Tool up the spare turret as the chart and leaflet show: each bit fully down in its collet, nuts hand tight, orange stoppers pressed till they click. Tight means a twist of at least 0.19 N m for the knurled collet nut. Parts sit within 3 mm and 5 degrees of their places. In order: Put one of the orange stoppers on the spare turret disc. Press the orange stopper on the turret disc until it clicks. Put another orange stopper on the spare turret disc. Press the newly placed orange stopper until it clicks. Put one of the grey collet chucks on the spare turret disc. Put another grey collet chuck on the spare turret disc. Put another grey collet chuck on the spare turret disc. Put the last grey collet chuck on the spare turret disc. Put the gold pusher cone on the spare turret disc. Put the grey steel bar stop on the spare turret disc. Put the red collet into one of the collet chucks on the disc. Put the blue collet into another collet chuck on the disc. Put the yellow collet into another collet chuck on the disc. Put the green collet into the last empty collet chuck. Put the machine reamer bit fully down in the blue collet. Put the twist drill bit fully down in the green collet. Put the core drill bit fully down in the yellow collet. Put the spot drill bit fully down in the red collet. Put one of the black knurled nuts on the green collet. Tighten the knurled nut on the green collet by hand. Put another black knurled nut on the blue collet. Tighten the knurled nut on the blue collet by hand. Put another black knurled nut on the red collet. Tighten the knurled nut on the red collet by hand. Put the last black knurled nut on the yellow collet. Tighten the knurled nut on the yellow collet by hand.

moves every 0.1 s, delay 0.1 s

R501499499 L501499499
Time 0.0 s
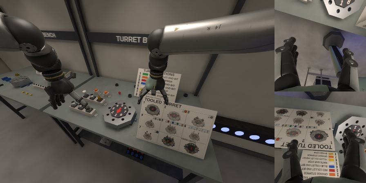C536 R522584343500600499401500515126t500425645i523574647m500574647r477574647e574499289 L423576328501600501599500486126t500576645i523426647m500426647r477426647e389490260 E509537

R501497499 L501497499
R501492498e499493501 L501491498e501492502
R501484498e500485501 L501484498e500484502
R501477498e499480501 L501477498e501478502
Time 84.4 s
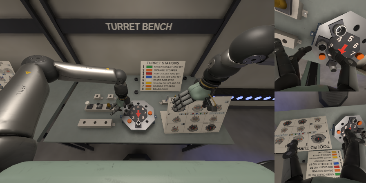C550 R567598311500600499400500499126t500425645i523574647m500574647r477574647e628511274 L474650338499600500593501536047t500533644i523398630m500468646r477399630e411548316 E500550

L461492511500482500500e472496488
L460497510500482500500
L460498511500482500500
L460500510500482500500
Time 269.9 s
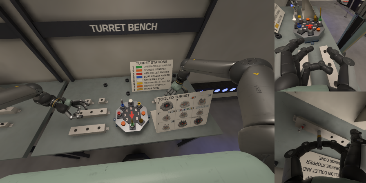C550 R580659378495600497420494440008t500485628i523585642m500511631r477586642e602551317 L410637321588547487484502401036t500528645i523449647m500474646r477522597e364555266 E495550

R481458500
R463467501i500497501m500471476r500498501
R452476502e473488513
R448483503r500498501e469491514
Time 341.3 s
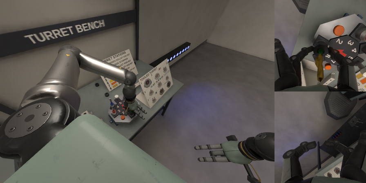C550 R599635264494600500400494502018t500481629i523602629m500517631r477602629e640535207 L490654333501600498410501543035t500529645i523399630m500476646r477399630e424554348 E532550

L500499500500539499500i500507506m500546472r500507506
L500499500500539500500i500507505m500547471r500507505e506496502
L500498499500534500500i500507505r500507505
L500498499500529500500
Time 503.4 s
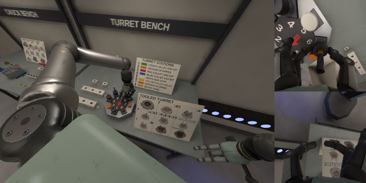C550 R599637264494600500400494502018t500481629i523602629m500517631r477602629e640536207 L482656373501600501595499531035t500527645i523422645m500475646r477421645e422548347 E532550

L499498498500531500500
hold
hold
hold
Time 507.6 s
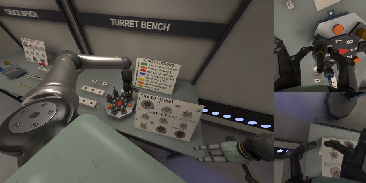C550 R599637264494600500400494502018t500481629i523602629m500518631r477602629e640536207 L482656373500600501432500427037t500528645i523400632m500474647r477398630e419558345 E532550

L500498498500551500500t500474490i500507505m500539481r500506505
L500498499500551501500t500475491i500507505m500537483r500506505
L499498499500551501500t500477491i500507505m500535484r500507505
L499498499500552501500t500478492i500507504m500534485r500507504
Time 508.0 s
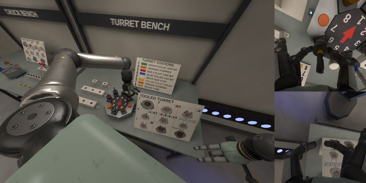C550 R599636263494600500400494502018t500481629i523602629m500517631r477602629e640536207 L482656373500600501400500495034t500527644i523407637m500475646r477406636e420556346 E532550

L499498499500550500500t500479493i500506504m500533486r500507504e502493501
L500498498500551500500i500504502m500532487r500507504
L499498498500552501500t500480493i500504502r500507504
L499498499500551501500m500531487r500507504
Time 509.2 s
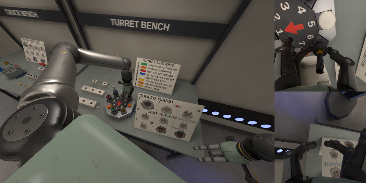C550 R599637264494600500400494502018t500481629i523602629m500518631r477602629e640536207 L482656373501600501570499571035t500527644i523420645m500475646r477422645e421550347 E532550

L500498499500551500500e505492502
L500498500500548500500
L500498500500530500500
hold
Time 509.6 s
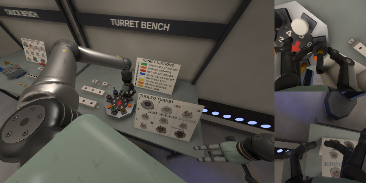C550 R599637264494600500400494502018t500481629i523602629m500517631r477602629e640536207 L482656373501600500600499508035t500527644i523420645m500475646r477422645e423547347 E532550

hold
hold
Lt500490497m500516495
Lt500501500m500501500
L500498499501496500500m500499500
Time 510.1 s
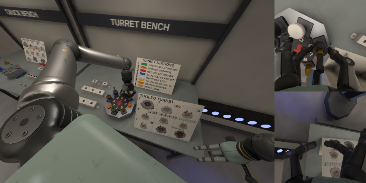C550 R599637264494600500400494502018t500481629i523602629m500518631r477602629e640536207 L482656373501600500600499504037t500528645i523420645m500473647r477422645e423547347 E532550

L499498499501490500500
L499499499500475499500t500501500
L499500499500459499500m500500499
L499500499500450500500t500504500m500497500e500505501
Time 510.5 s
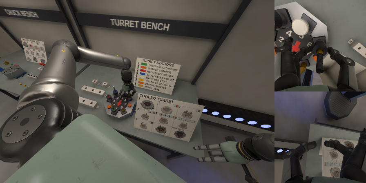C550 R599637264494600500400494502018t500481629i523602629m500517631r477602629e640536207 L482656373501600501591498540040t500529645i523420645m500472647r477422645e422549347 E532550

L500499498500449500500t500504500m500497500
L501499498500448500500t500503500i500498499r500498499
L500499499500450499500t500501500i500488493m500499500r500487493
L499499499500450499500i500484490r500484491e500504501
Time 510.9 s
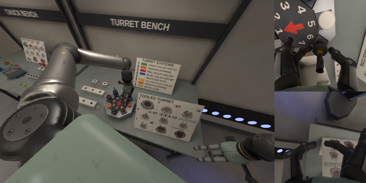C550 R599637264494600500400494502018t500481629i523602629m500518631r477602629e640536207 L482656373501600501547499588045t500532645i523419644m500469647r477421645e421550347 E532550

L499499499500449500500i500484489r500482489
L500499499500449500500i500488491r500488491
L500499499500449500500i500492494r500492493
L499499499500449500500r500495496
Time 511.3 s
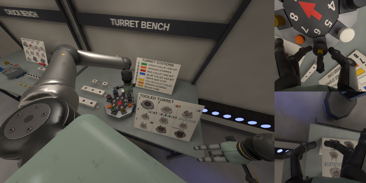C550 R599636264494600500400494502018t500481629i523602629m500517631r477602629e640536207 L482655373501600501472499596045t500532645i523401632m500469647r477402633e421552346 E532550

L499499499500449499500i500498498e500503500
L500500499500449499500
L500499499500449500500i500499499
L500499499500449500500i500498498
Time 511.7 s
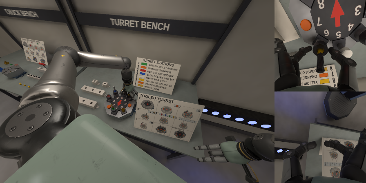C550 R599636264494600500400494502018t500481629i523602629m500517631r477602629e640536207 L482655373500600501409500541045t500532645i523400632m500469647r477398629e420555346 E532550

L500499499500450500500e503503501
L500499499500449500500i500497497
L500499499500449500500i500496496
L499499499500449500500
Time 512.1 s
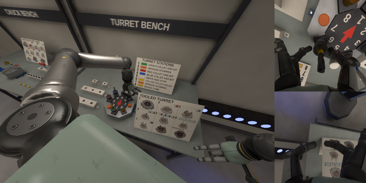C550 R599636264494600500400494502018t500481629i523602629m500517631r477602629e640536207 L482655373500600501403500477045t500532645i523400632m500469647r477398629e420556346 E532550

L499499499501448499500
L499500499501449499500e500501500
L500499499500454500500
L500498499500470500500
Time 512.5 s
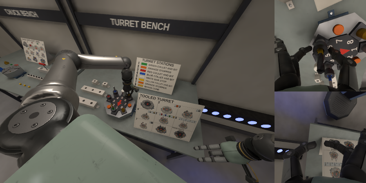C550 R599636264494600500400494502018t500481629i523602629m500518631r477602629e640536207 L482655373500600501453501412045t500532645i523400632m500469647r477398629e420558346 E532550

L500499499500489500500
hold
hold
Lt500497500i500497497m500503500
L499499499500501500500t500494500m500507500
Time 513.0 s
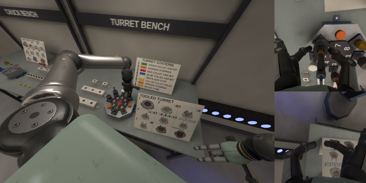C550 R599636264494600500400494502018t500481629i523602629m500517631r477602629e640536207 L482655373500600501462500408045t500532645i523400632m500470647r477398630e420558346 E532550

Lt500490500m500510500
L500499499500502500500t500497500i500497498m500505499
L500499499500504500500t500485495i500499499m500523491r500502502
L500500499500509500500t500473489i500503502m500539480r500505504
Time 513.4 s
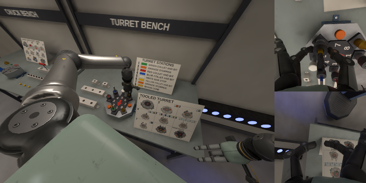C550 R599636264494600500400494502018t500481629i523602629m500517631r477602629e640536207 L482655373500600500459500409036t500528645i523399631m500475646r477398630e420558346 E532550

L500500499500525500500t500467485i500506505m500546473r500508506
L500499499500542500500i500506505m500545474r500506505
L500499499500549500500t500466485i500506505m500547473r500506505
L500499499500550500500t500467485i500507505r500507505
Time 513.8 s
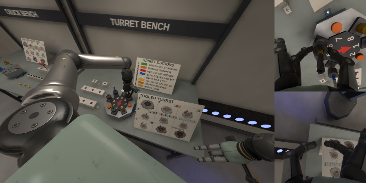C550 R599636264494600500400494502018t500481629i523602629m500518631r477602629e640536207 L482656373500600500424500436034t500527644i523405636m500475646r477405635e420558346 E532550

L500499499500551500500r500505504e502494501
L500499499500551500500
L500499499500551500500i500503502r500503502
L500499499500551500500
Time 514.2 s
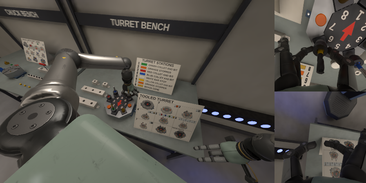C550 R599637264494600500400494502018t500481629i523602629m500517631r477602629e640536207 L482656373500600501401500515034t500527644i523411640m500475646r477411640e420557346 E532550

L500499499500551500500e502493501
L500499499501551500500
L500499499501551501500
L500499499500551501500
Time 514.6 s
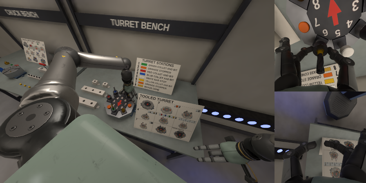C550 R599637264494600500400494502018t500481629i523602629m500517631r477602629e640536207 L482657373500600502439499579034t500527644i523413641m500475646r477413641e420555346 E532550

L500499499500551501500e504495502
L500499499500551500500
L500498499500552500500
L500499499500551500500e504493501
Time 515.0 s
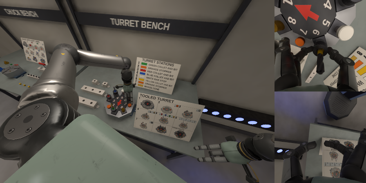C550 R599636264494600500400494502018t500481629i523602629m500518631r477602629e640535207 L482655373501600501511499599034t500527644i523413641m500475646r477413641e421552346 E532550

L500499498501551500500
L500499498501551500500
L500499498500551501500
L500499498500551501500e505493503
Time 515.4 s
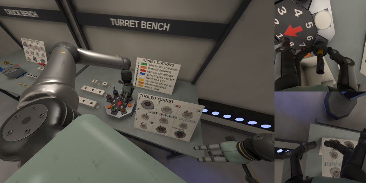C550 R599636264494600500400494502018t500481629i523602629m500517631r477602629e640536207 L482656373501600501577499564034t500527644i523413641m500475646r477413641e422549347 E532550

L500499498500550500500
L500499498500548500500
L500499498500529500500
L500499498500511500500
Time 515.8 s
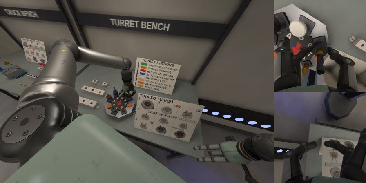C550 R599637264494600500400494502018t500481629i523602629m500517631r477602629e640536207 L482656373501600501600499508033t500526644i523413641m500475646r477413641e423548347 E532550

hold
hold
L500499498500499500500t500474490m500538482
L500499498500498500500t500491497m500514496
Lt500501500m500500501
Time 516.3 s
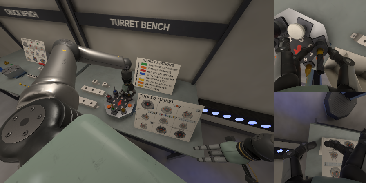C550 R599637264494600500400494502018t500481629i523602629m500517631r477602629e640536207 L482656373501600500600499504034t500527644i523413641m500475646r477413641e423547347 E532550

L499499498500498500500m500501500
L499499498500496500500t500501500m500501500
L499499499500491500500m500500499
Re500500501 L500499499501475499500t500502500m500498499e501501500
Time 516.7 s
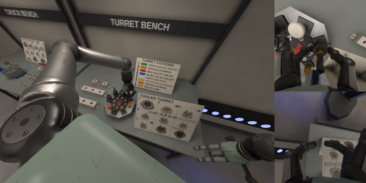C550 R599637264494600500400494502018t500481629i523602629m500517631r477602629e640536207 L482656373501600500600499508038t500529644i523413641m500473647r477413641e423548347 E532550

L500499499501458499500t500503500m500498499
L499499499500450500500m500498500
L499499499500449500500i500499499r500499499
L500499499500450500500i500492494r500492494
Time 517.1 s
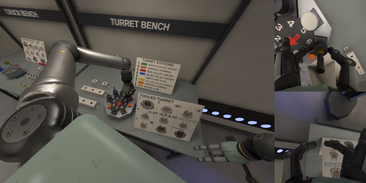C550 R599636264494600500400494502018t500481629i523602629m500518631r477602629e640535207 L482656373501600501575499566043t500531644i523413641m500471646r477413641e421550347 E532550

L500499500500450499500i500488491r500491493e500503500
L500500500500449499500i500489492m500499500r500489492
L499500499500449500500i500492494r500491493
L499499498500449500500i500495496r500494495
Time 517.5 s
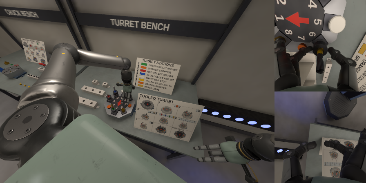C550 R599637264494600500400494502018t500481629i523602629m500517631r477602629e640536207 L482656373501600501518498598044t500532644i523403634m500470646r477404635e421552346 E532550

L500498499500449500500t500501501
L500499499500449500500r500498498e501504500
L500500499500449500500i500499499r500496497
L500499500500449500500
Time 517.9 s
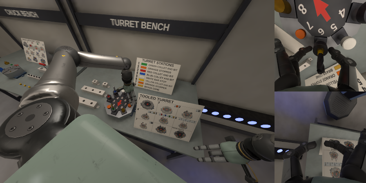C550 R599637264494600500400494502018t500481629i523602629m500517631r477602629e640536207 L482656373500600501445499584045t500532645i523398630m500470646r477400632e420554346 E532550

L500499499500450500500r500498498
L499499499501450499500e500502500
L500499499501449499500i500498498
L500499499500449500500
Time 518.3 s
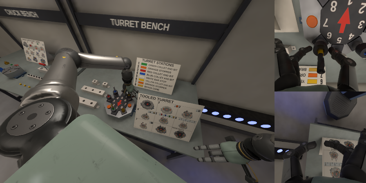C550 R599637264494600500400494502018t500481629i523602629m500518631r477602629e640536207 L482656373500600502403500523046t500533645i523399631m500469646r477397629e420556346 E532550

L500499499500449500500
L499499499500449499500
L499499499500450499500e501504500
L499500499500448500500
